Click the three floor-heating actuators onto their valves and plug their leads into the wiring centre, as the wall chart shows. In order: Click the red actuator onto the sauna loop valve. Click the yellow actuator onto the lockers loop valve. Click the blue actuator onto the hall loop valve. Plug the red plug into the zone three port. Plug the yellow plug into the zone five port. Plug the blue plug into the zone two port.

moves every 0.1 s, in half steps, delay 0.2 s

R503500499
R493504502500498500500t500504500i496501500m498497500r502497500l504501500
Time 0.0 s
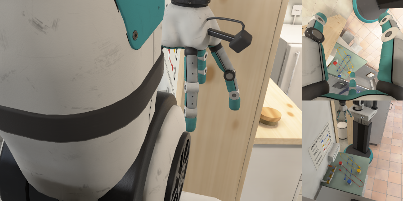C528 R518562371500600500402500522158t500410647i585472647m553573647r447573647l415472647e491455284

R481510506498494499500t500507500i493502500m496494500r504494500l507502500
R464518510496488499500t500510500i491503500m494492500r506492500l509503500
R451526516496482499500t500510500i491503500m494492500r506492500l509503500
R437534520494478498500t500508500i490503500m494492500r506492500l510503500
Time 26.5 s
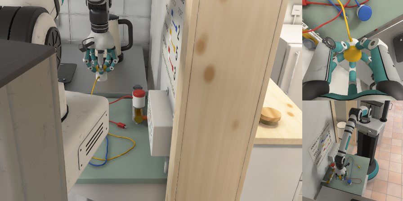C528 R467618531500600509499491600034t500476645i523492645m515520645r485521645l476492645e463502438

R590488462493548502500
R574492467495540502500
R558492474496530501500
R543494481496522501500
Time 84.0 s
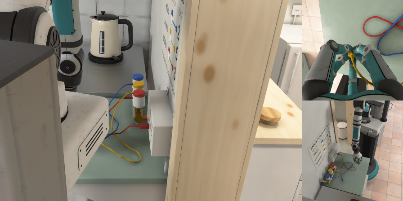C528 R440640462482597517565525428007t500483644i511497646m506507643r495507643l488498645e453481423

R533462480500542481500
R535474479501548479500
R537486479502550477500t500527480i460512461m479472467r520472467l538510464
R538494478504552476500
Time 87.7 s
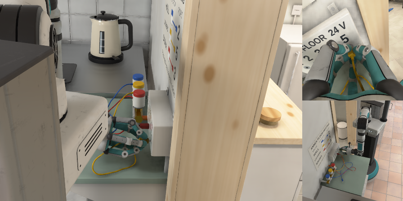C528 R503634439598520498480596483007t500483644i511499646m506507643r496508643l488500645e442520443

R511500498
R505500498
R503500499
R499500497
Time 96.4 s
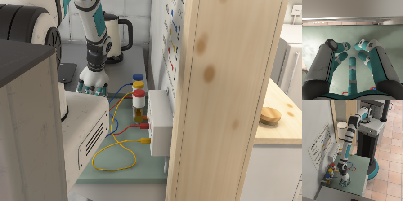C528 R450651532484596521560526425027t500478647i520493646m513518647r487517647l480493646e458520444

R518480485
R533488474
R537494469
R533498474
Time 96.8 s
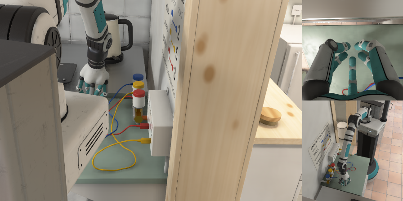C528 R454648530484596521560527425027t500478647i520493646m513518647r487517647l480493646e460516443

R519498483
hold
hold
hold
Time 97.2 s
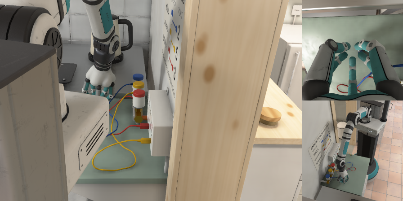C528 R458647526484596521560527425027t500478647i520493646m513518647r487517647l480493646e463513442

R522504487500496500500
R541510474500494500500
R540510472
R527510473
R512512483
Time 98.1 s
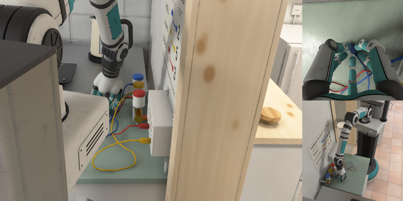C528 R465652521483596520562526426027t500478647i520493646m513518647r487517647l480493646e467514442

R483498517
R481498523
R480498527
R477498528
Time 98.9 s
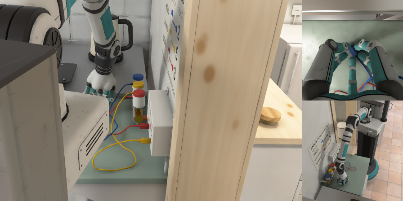C528 R457653531483597520562526426027t500478647i520493646m513518647r487517647l480493646e462522445

R501490496
R509484486
R515480482
R511484487
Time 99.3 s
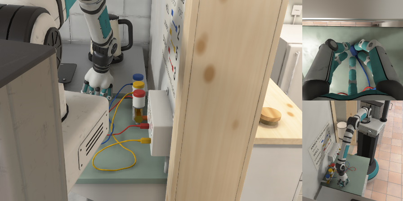C528 R456652532483596520562526426027t500478647i520493646m513518647r487517647l480493646e462521444

hold
hold
hold
R501500498500508500500
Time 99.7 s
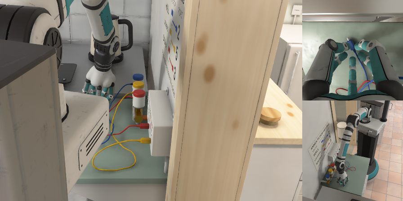C528 R457650530483596520562526426027t500478647i520493646m513518647r487517647l480493646e462518444

R500502500500516500500
R497502501500518500500
R497500501502514501500
R500504500502508501500
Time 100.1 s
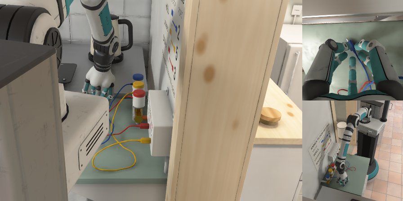C528 R457650531485596521556526422027t500478647i520493646m513518647r487517647l480493646e462519444

R501510498
R501512498
R501512498
R500506500
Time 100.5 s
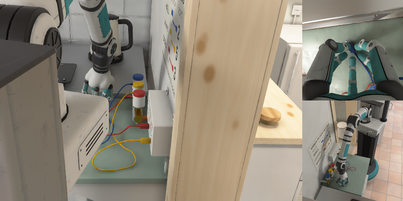C528 R457652531486596523552527419027t500478647i520493646m513518647r487517647l480493646e461520444

R497502501
R497502503
R497502503
R497502503
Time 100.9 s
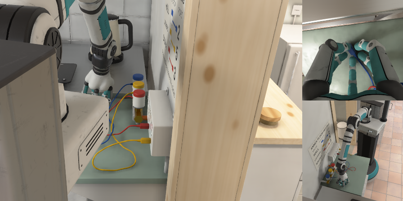C528 R456653532486596523552527419026t500480646i520493646m513518647r487517647l480493646e461522445

R497502503
Rt500498501
R500504500t500498502
hold
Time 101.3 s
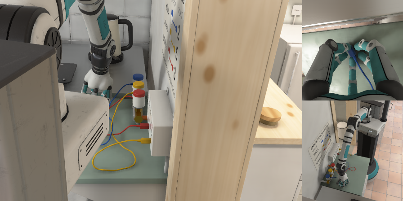C528 R455654533486596523552527419026t500479646i520493646m513518646r487517647l480493646e461523445

Rt500499500i497501500m499497500r502498500l503501500
Ri496502500m498496500r503497500l504502500
R501502496i496502500r503497500l504502500
Ri495502500m497497500r499501500l505502500
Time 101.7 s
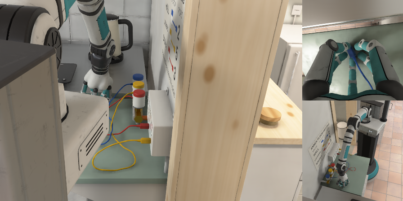C528 R455654533486596523552527419025t500478647i519493647m512516646r488516646l481494647e460523445

Ri495501500m497497500l505501500
Ri495501500m500501500l505501500
Ri495502500l501500500
Ri499501499m499499499l502501499
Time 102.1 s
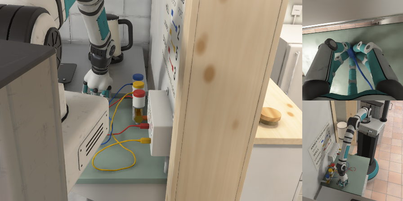C528 R455654533486596523552527419023t500477647i514495647m510513647r489515646l485495647e460523445

Rt500512494i483505488m488484489r510486491l519506488
Rt500524486i469510474m480472475r519474478l533510473
Rt500530479i462512462m476467464r523468467l541512460
Ri463511464m480470467r518472472
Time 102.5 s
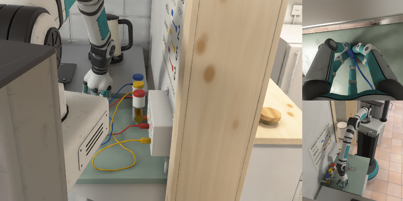C528 R455654534486596523552527419016t500480645i511497645m507511645r491513644l487497646e460523445

R502498494t500526481i463510465m481471469r517474474l541509461
R502486494i464510466m482471470r516475475
R504470495
R503456497
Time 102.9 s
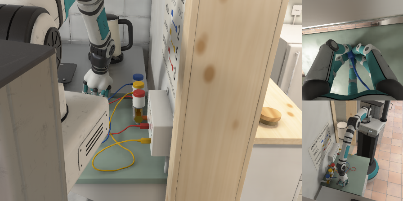C528 R455653533485596523552527419009t500483644i510498644m505508643r494509642l487498646e460522445

R501452498t500525482i463509466m482472471r516476476l542508460
R501456498
R501470496
hold
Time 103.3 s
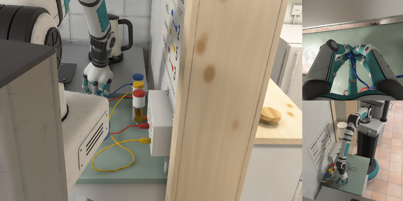C528 R455645533486596523552527419008t500483644i510498644m505508643r494509642l487498646e460515443

hold
Ri463509465m483472472r515477477l542507460
hold
R504490495499504502500
R507482488503508503500t500526481m484472472r515477478l542507460
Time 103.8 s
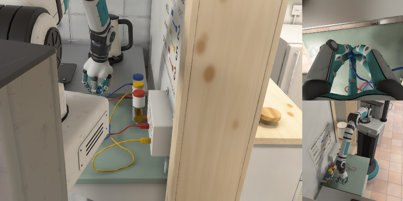C528 R455642533486596523552527419008t500483644i510498644m505508643r494509642l487497646e460514442

R512470479507516505500
R515462471509524505500
R521462461511534506500
R526468446512546507500t500526480i462509464m484473473r514478479l542506459
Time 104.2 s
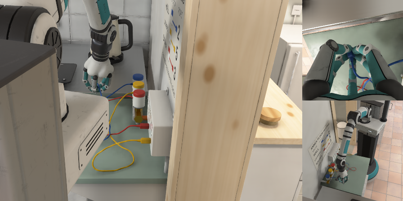C528 R457638531485595527543531415008t500483644i510497644m505508643r494508642l487497646e461505439

R528478434515556505500
R532486424517562500500
R528494429515558495500
R524498441512546491500t500527480i462508464m485473474r514478480l543506459
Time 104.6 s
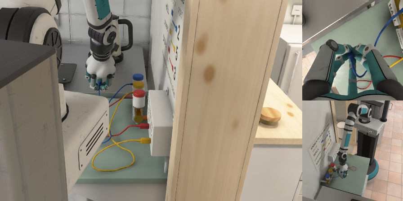C528 R463632519495591541509541409008t500483644i510497644m505508643r494508642l487497646e461491431

R522504446508538490500
R522504446509538488500
R525504437511546483500t500527479r513479481l543506458
R530502422512554472500
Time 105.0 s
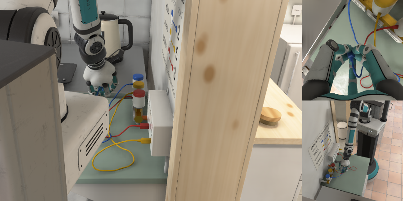C528 R469631507516587548480550416008t500483644i510497644m505508643r494508642l487497646e457487428

R531502415513558464500t500525482i463511465m480472468r518475473l540511463
R533504416512556460500
R533506421512554455500
R532504424511552453500
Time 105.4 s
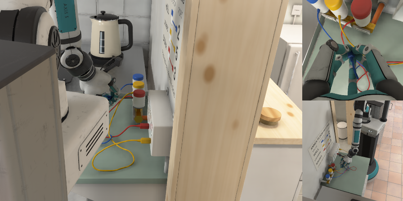C528 R476631490551575542462564433008t500483644i510498644m504508643r494508642l487498646e447490430

R529504432509548457500
R528506440508542460500
R530506451507536464500
R531506460505532470500
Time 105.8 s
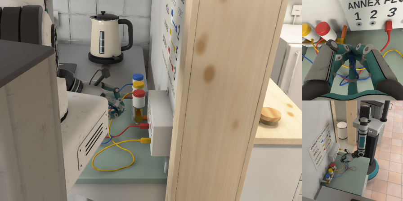C528 R484632474584550522464581454008t500483644i510498644m504508643r494508642l487498646e437504436

R535508474503524480500
R539508486502514490500
R534506493501506496500
R524504498
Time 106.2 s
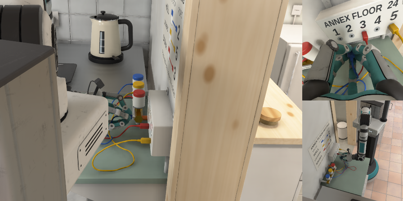C528 R492633467595532504472589463008t500483644i510498644m504508643r494508642l487498646e438514441

R513502498
hold
hold
R511498498501498498500
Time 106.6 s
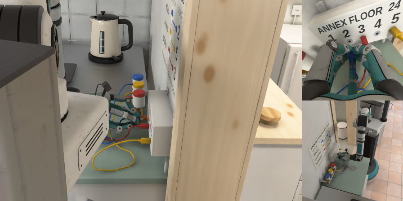C528 R496634467595531503472589464008t500483644i510498644m504508643r494508642l487498646e441515442

R520498497499498497500
R522500497
R517498500
R515498499
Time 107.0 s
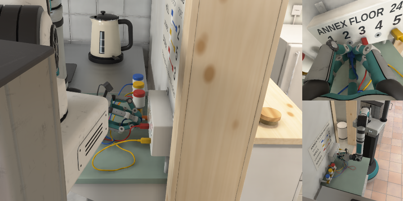C528 R498634467595530504473589463008t500483644i510498644m504508643r494508642l487498646e443516442

R518498498
R520498499
R524498498
R524500498
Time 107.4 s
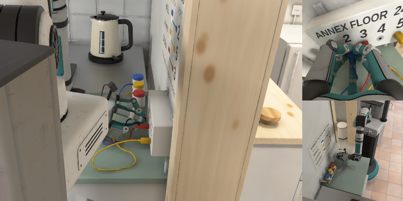C528 R501634467595530504473589463008t500483644i510498644m504508643r494508641l487498645e445515442

hold
R510498497
R505498498
R501498496
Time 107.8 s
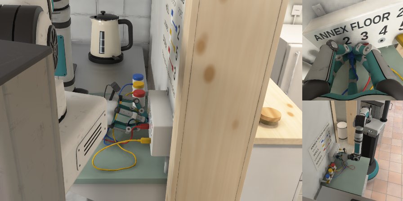C528 R502634467595530504473589463008t500484643i510498644m504508643r494509642l487499645e446515443

R499498497
hold
hold
hold
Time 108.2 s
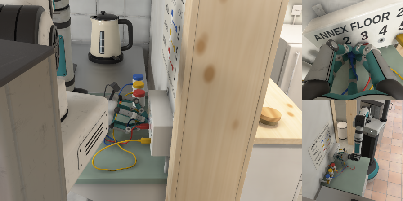C528 R502634467595530504473589463008t500484643i510498644m504508643r494509642l487498646e445516443

R503498497i464510466m481472469l540509463
Rt500519488i472508477m486479480r514481483l531507475
Rt500507498i491501494m497494496r504495497l512501492
R495498496t500498502i507496501m506506503r495506504l496496500
R487498495t500497503i509496503m508508504r494508505l494495501
R476496496i509496502m508509503r494508504l494495501
R469492497t500498501i505498502r496506503
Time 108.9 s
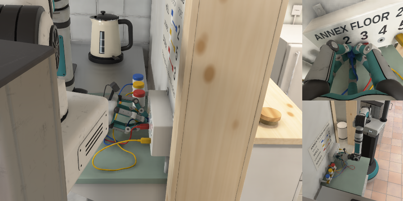C528 R501634467595530504473589463015t500481646i513496645m507511645r492511644l485496646e444515442

R465484498t500499500m504505502r497504502l499500501
R461476496i501500500m504504501r497504501l499500500
R458462498t500496500i504499500m504506501r496506501l496500500
R460448500500498500500t500492499i507498499m503505499r496506499l493498499
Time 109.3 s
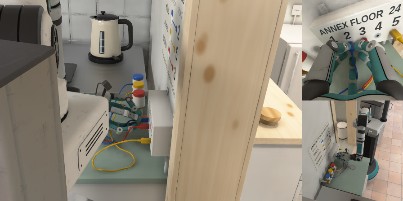C528 R494631467595530504473589463028t500479647i520493647m514519647r487518648l480493647e438513440

R458436500502494501500t500490500i509497500m503505499r495507499l490497500
R455428496502490501500t500489500i511496500m504506499r495507499l489496500
R449422494504488501500t500489500i511496500m506508500r495507499l489496500
R445420493506486502500t500491500i510497500m506508500r496506500l491497500
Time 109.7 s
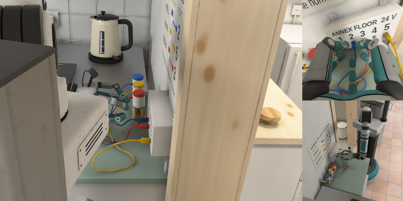C528 R484620467595530507474589463045t500470647i527491646m518524647r481525647l472491646e432501433

R448422492508484503500m504505500r497504500
R453430494508486503500
R462442495508488503500
R468452495506490502500
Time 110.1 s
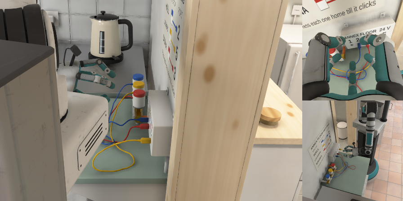C528 R472603466593532520477590464063t500460647i538488647m523532647r477532647l463488646e428485421

R478464496504494501500
R486476497504496501500
R493486495
hold
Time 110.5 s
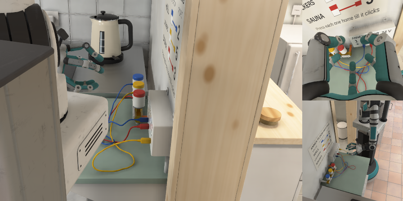C528 R465594466591532527477591466065t500460647i539488647m524532647r476532647l462487647e427479414

hold
hold
hold
hold
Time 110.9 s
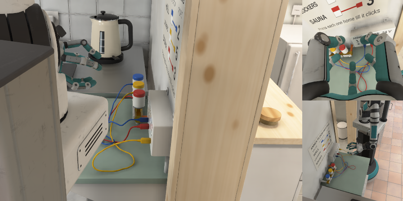C528 R465593465590532528477592467065t500460647i539488647m524532647r476532647l462487647e427478413

hold
hold
hold
hold
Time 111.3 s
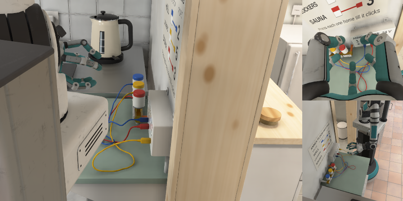C528 R465593465590532528477592467065t500460647i539488647m524532647r476532647l462487647e427478413

hold
hold
hold
hold
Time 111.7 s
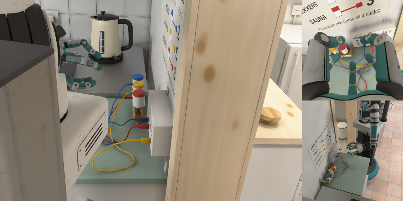C528 R465593465590532528477592467065t500460647i539488647m524532647r476532647l462487647e427478413

done
